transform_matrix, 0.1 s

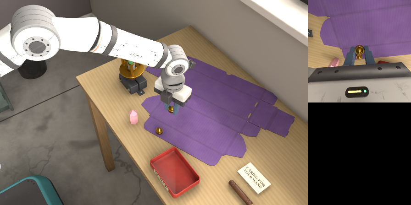R 711 -228 75, 0 0 -100, 32 -95 0, 23. Camera 292 -730 926, 36 51 -78, 82 -58 -1
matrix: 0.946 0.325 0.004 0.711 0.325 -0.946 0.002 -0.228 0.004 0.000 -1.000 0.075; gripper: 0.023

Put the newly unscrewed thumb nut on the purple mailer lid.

matrix: 0.996 -0.087 0.005 0.709 -0.087 -0.996 -0.001 -0.254 0.005 0.000 -1.000 0.036; gripper: 0.017
